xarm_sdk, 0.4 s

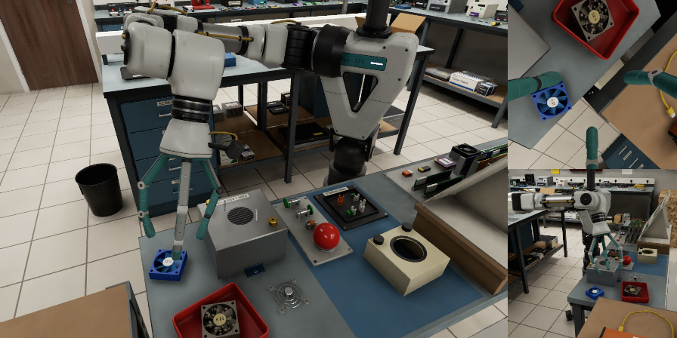R 671 -127 133, 41 6 -91, 88 -31 37, 83, tips 0 -48 199, 42 24 199, -42 24 199. Camera 924 178 531, -71 -42 -56, -51 86 0
arm.set_servo_cartesian([670.9, -127.3, 132.6, 157.8, -10.3, 74.9])
arm.set_gripper_position(405)
arm.move_thumb(0.0, -48.0, 199.0)
arm.move_index(41.7, 24.1, 199.4)
arm.move_middle(-41.8, 23.6, 199.2)

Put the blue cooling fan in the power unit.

arm.set_servo_cartesian([652.1, -185.0, 82.8, 176.6, -3.4, 56.9])
arm.set_gripper_position(407)
arm.move_thumb(0.0, -48.2, 199.1)
arm.move_index(41.5, 24.5, 199.5)
arm.move_middle(-42.1, 23.8, 199.2)
